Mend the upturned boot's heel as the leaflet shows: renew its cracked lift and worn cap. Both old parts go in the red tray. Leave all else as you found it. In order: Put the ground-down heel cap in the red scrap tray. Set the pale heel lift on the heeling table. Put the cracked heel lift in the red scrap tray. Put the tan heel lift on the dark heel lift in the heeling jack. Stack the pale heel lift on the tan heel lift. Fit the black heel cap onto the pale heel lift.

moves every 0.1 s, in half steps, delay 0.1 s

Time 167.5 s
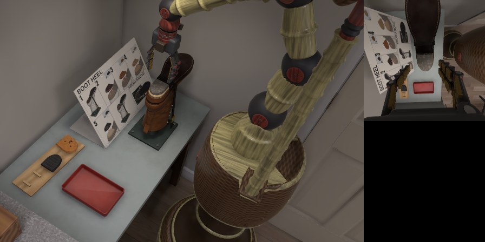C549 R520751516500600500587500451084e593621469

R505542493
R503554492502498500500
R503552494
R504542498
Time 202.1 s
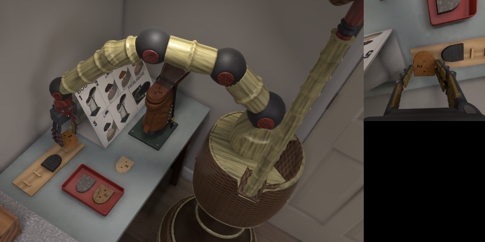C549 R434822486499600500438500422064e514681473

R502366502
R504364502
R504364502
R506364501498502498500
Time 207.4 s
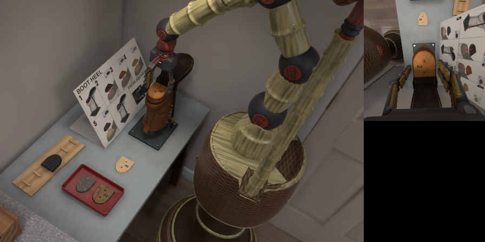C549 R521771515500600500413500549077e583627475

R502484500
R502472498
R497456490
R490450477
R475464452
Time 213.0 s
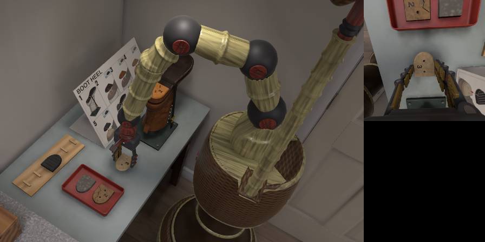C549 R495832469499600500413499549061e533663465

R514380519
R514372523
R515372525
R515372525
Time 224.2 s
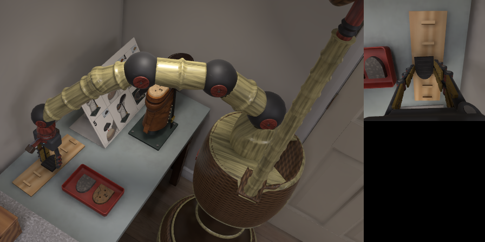C549 R424837461500600501414499550055e505698459

R511442505500492500500
R523426512500480500500
R540422520500464500500
R557430530500448498500
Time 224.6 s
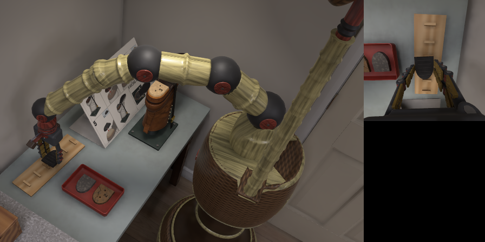C549 R426825463498600501409498542055e510685461

R570432537500436498500
R574426541500428498500
R577424543502424498500
R579424542502424498500
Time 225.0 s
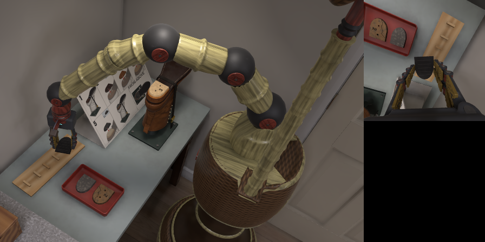C549 R440811470498600500400498496055e521667465

R579424542502426498500
R577424543500426498500
R579424542502424498500
R579424542502424498500
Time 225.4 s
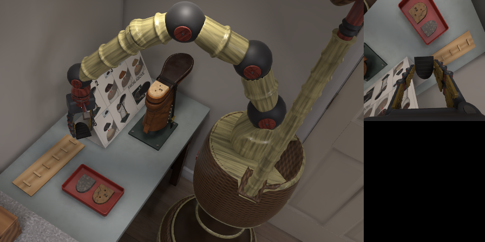C549 R456796479498600500416498445055e536652469

R577424543502426498500
R577424543502426498500
R577424543502424498500
R577424543502424498500
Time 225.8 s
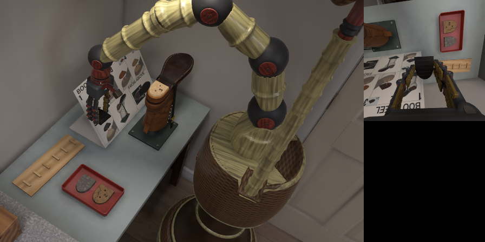C549 R471781487498600500456499410055e552639471

R579426542500424498500
R577426543500426498500
R579432544502426498500
R581440546502424500500
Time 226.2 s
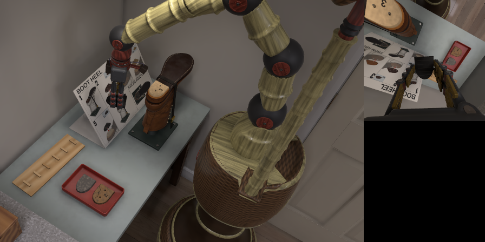C549 R487766496499600499509499400055e569629471

R587452548502424500500
R589462549502426500500
R592476551502428498500
R590486551502430498500
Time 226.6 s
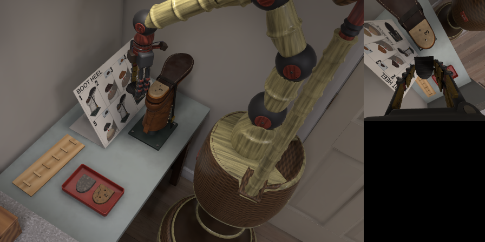C549 R504757506498600499559501419055e584624470

R579500544502440498500
R564510534502454498500
R540526522502470498500
R519534512502484500500
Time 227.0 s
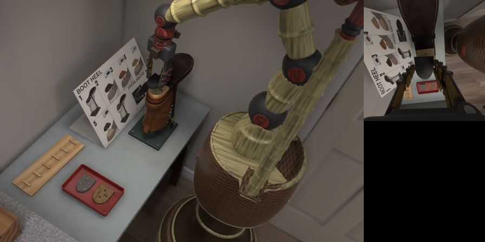C549 R519758514499600499585500448055e590623470

R508532503
R504518500
R504504500
hold
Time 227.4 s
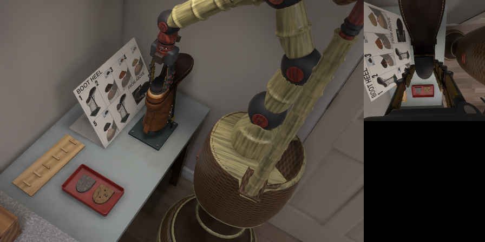C549 R520764515500600500587500451056e588625472

hold
hold
hold
hold
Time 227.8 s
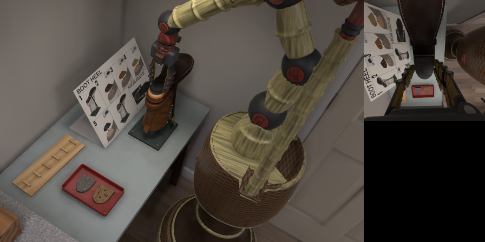C549 R521764515499600500587500451057e588625472

R500498500
hold
hold
R502498500
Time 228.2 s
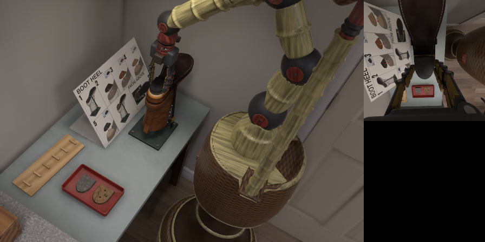C549 R520764515499600500587500451057e587625472

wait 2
R504502500
R504510498500500498500
R504516498
R502518500
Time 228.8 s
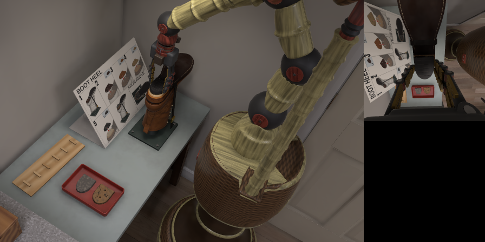C549 R520766515500600500587500451057e586625473

R504518500
R502522500
R502524500
hold
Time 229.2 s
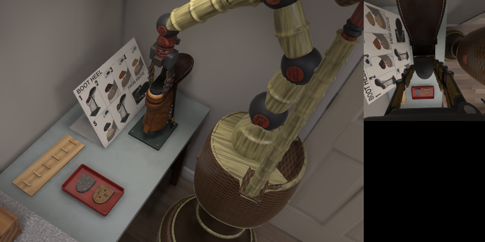C549 R521766515500600500587500451057e585626473

hold
R502514500
R502506500
R502500500
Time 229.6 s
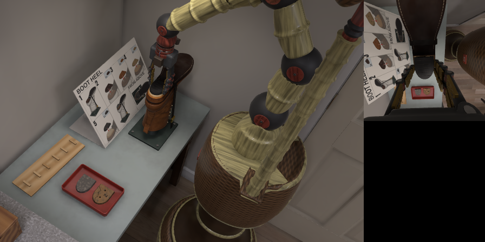C549 R520766515500600500587500451057e585626473

R502494500
hold
hold
R502494500500500500512
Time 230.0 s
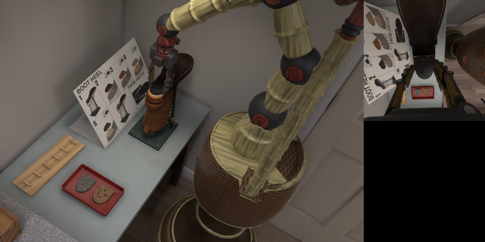C549 R520766515500600500587500451057e586625473

hold
hold
hold
hold
hold
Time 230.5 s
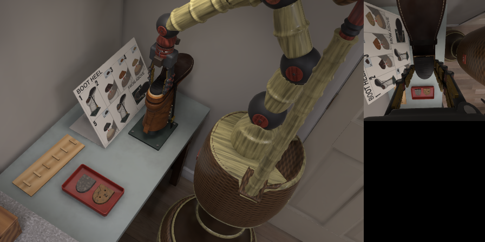C549 R521766515501600500587500451061e586625473

hold
R504498500
hold
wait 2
R502484500
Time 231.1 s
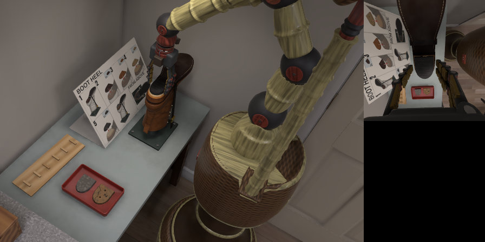C549 R521766515501600500587500451069e586625473

R504466500500500500540
R508438495500500502540
R517418490498500502540
R532408481498500500540
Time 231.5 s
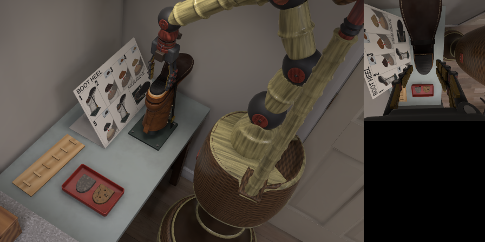C549 R522755514500600500587500451072e594622468

R544414474500500498538
R542432474
R532452481
R521470490
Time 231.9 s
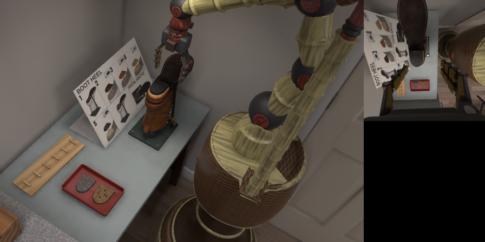C549 R530741509500600501587500451104e607619459

R512480495
R506490497
hold
hold
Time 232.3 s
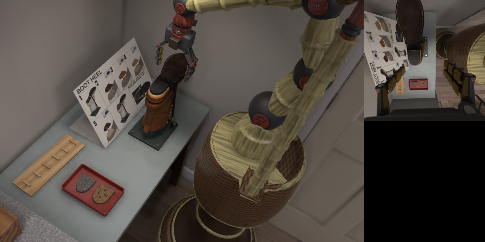C549 R531738508501600500587500451110e609619458

hold
hold
hold
hold
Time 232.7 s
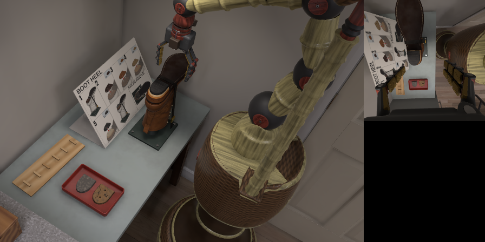C549 R531738508501600500587499451110e609619458

hold
hold
hold
hold
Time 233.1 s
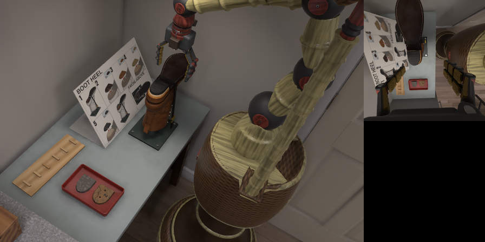C549 R531738508501600500587499451110e609619458

done
